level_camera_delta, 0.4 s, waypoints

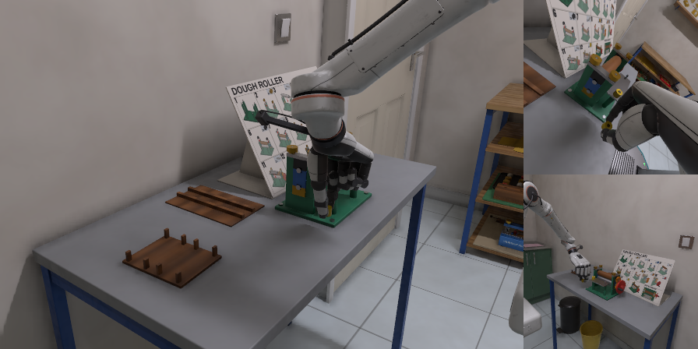R 140 427 875, -1 100 0, 51 1 86, 4, tips 21 48 176, 23 85 177, 9 62 97, -14 57 86, -30 57 77. Base. Camera 496, 0 38 93, 100 -1 0

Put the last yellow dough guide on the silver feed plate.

R537433547500503499496t502517494i502484494m500500495r500501495l500502496 B500500500
